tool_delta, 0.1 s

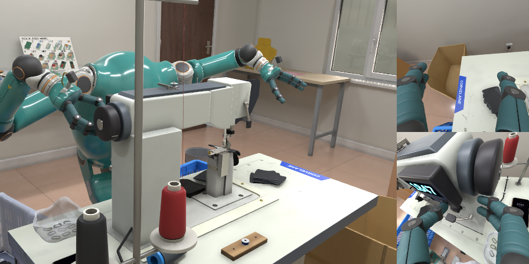R -240 278 979, 84 53 -13, -32 28 -91, 54, tips 0 -36 145, 12 34 147, -12 34 146. L 370 255 1446, 71 55 -44, -65 27 -71, 126, tips 0 75 145, 12 -74 147, -12 -74 147. Base. Camera 586, 2 29 96, 100 -6 0

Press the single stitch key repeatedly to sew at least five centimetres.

R498499498500500500499t500501500i500500500m500500500 L500500501 B500500500
